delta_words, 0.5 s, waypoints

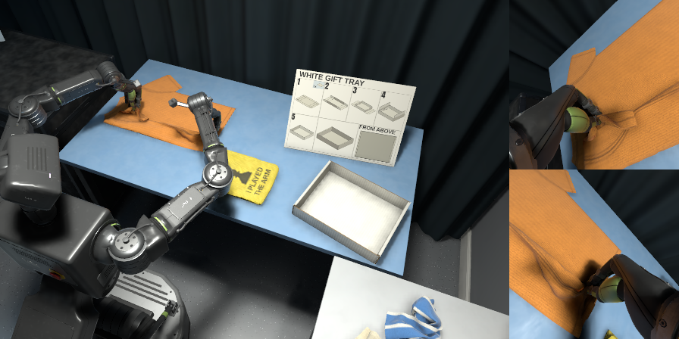R -174 1055 1047, -3 99 -14, 20 15 97, 0, tips 15 41 125, 22 52 126, 7 51 126, -12 47 122, -27 49 109. L -474 1048 1173, -8 98 -17, -34 -19 -92, 0, tips 14 -41 125, 22 -52 126, 2 -51 126, -12 -47 121, -28 -49 109. Base. Camera 1892, 1 78 63, 100 -1 0

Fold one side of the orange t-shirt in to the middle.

R right 1 down 10 away 2 tipaway 2 cw 2 tipright 1t505539479i497477490m498488493r500500500l500500500 L right 2 down 18 away 5 tipaway 2 tipright 1t506461479i496522489m503513493l500499500 B500500500
